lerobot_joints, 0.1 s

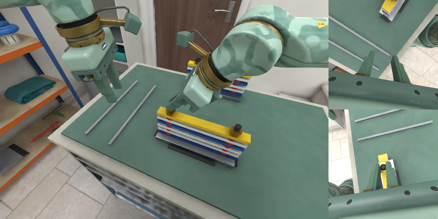R joints 119 30 -96 118 -100 60 -1, 438 27 170, 16 55 -82, 96 -27 1, 13. L joints 130 48 -96 119 -100 106 -48, 420 169 210, 7 -11 -99, -99 -8 -6, 38. Torso joints 270. Base. Head 8 46. Camera 174 11 425, 68 10 -73, 14 -99 0
{"right_j1.pos": 118.9, "right_j2.pos": 30.1, "right_j3.pos": -96.2, "right_j4.pos": 117.7, "right_j5.pos": -99.8, "right_j6.pos": 60.1, "right_j7.pos": -1.1, "right_grip.pos": 12, "left_j1.pos": 130.1, "left_j2.pos": 47.8, "left_j3.pos": -95.7, "left_j4.pos": 118.7, "left_j5.pos": -100.1, "left_j6.pos": 106.2, "left_j7.pos": -48.1, "left_grip.pos": 34, "t1.pos": 270.0, "forward.pos": 0.0, "left.pos": 0.0, "turn_left.pos": 0.0, "pan.pos": 8.2, "tilt.pos": 46.5}

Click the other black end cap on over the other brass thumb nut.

{"right_j1.pos": 118.5, "right_j2.pos": 30.1, "right_j3.pos": -96.5, "right_j4.pos": 118.0, "right_j5.pos": -100.4, "right_j6.pos": 59.7, "right_j7.pos": -0.7, "right_grip.pos": 0, "left_j1.pos": 130.1, "left_j2.pos": 47.8, "left_j3.pos": -95.7, "left_j4.pos": 118.7, "left_j5.pos": -100.1, "left_j6.pos": 106.2, "left_j7.pos": -48.1, "left_grip.pos": 34, "t1.pos": 270.0, "forward.pos": 0.0, "left.pos": 0.0, "turn_left.pos": 0.0, "pan.pos": 8.3, "tilt.pos": 46.5}
